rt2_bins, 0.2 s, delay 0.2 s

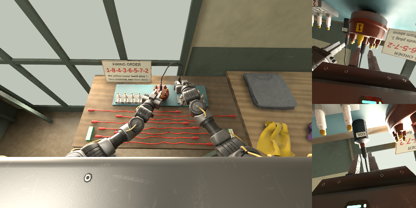R 668 -164 141, 85 9 -51, -11 99 -1, 24. L 599 -14 132, 88 -38 -27, 40 92 1, 24. Base. Head 0 60. Camera 117 0 818, 50 0 -87, 0 -100 0

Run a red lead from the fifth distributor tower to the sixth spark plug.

0 118 130 125 109 138 136 200 122 148 123 151 144 122 200 128 128 128 128 128
